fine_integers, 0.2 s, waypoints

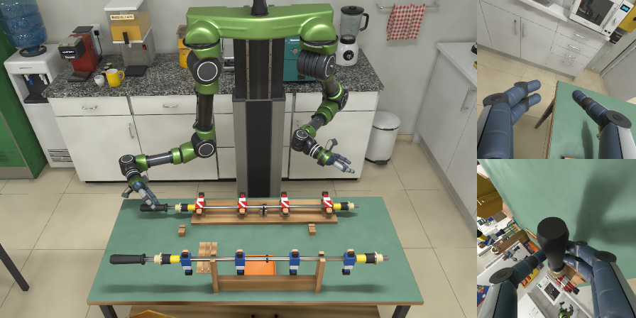R 380 -443 912, 55 60 -58, -71 -3 -70, 20, tips 0 -21 144, 12 16 146, -12 16 146. L 231 375 988, 6 88 -47, 97 7 25, 47, tips 0 33 145, 12 -32 147, -12 -31 147. Base. Camera 1457 -33 2022, -78 -4 -62, -2 100 -3
37956,-44325,91172,-17711,13004,-1271,2042,0,-2145,14383,1151,1622,14598,-1152,1592,14590,23075,37472,98778,-14241,-17746,-11239,4749,0,3290,14503,1152,-3211,14676,-1151,-3128,14657,0,0,0

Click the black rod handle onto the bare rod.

37978,-44580,91243,-17718,13007,-1277,562,0,677,13082,1151,-1114,13228,-1151,-1176,13119,23075,37495,98770,-14237,-17733,-11239,4793,0,3297,14498,1152,-3187,14615,-1151,-3161,14663,-1,20,1
